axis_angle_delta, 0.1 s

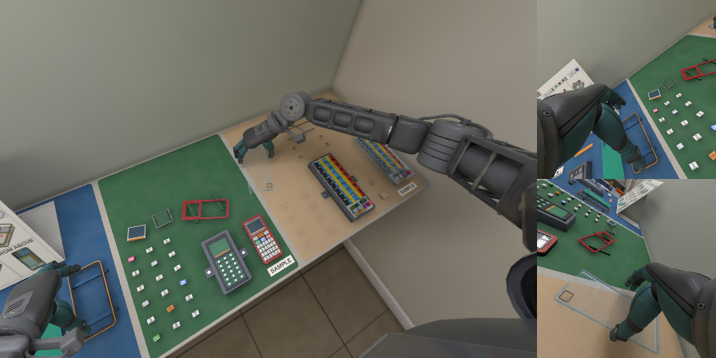R 561 -176 859, 0 1 -100, 36 93 1, 85, tips 15 -3 124, 24 97 125, 6 97 125, -10 40 66. L 368 313 981, 0 1 -100, -100 0 0, 96, tips 15 12 123, 21 -106 124, 4 -106 125, -13 -107 122. Base. Camera 184 50 1499, 39 -30 -87, -51 -86 7

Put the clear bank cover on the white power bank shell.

right position: 0.1 0.0 -0.2; rotation: 0.00 0.00 1.00 0.5; gripper: 8.6; thumb: 0.0 0.0 0.0; index: 0.0 0.1 0.0; middle: 0.0 0.0 0.0; ring: 0.0 0.0 0.0
left position: 0.0 -0.1 0.0; rotation: -0.98 0.21 -0.07 0.1
base: 0.0 0.0 0.0
